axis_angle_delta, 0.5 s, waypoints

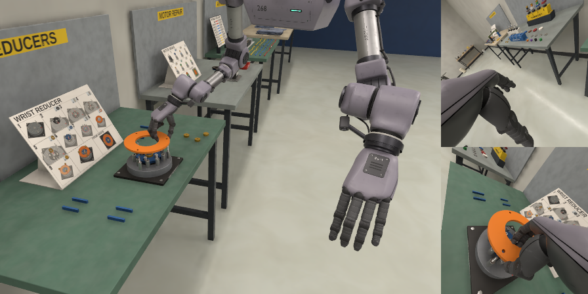R 295 -354 131, 3 0 -100, 91 -42 2, 35, tips 15 22 124, 23 72 126, 5 72 126, -12 43 56, -28 41 50. L 592 425 300, 0 0 -100, -100 0 0, 96, tips 15 12 123, 26 -105 124, 5 -106 125, -16 -106 122, -40 -102 103. Base. Camera 1125 490 692, -73 -50 -46, -57 82 3

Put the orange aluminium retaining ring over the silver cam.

right position: -0.1 -0.1 -0.4; rotation: -0.88 -0.20 -0.42 1.0; gripper: 2.0; thumb: 0.5 3.7 -1.4; index: -0.2 -2.3 -0.7; middle: 0.0 -2.1 -0.9; ring: 0.0 0.0 0.0; little: 0.0 0.0 0.0
left position: 0.1 0.0 0.0
base: 0.0 0.0 0.0
